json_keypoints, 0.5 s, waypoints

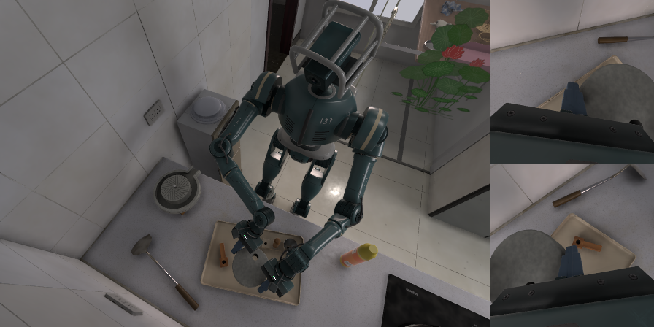R 621 -46 162, 57 -27 -77, -38 -92 3, 0. L 690 106 155, 55 -28 -78, -47 -88 -2, 0. Base. Camera 758 80 1101, -46 -26 -85, -48 88 0
{"right": {"points": [552.6, -14.0, 254.8, 625.2, -36.7, 161.5, 617.5, -55.2, 162.2]}, "left": {"points": [623.4, 139.6, 249.0, 685.2, 96.9, 154.9, 694.6, 114.6, 155.2]}, "base": [0.0, 0.0, 0.000]}

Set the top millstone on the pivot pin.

{"right": {"points": [550.4, 3.3, 292.1, 625.6, -13.7, 199.6, 618.7, -32.5, 199.5]}, "left": {"points": [614.8, 118.2, 285.1, 676.1, 70.0, 193.4, 686.2, 87.3, 193.3]}, "base": [0.1, 0.0, 0.000]}
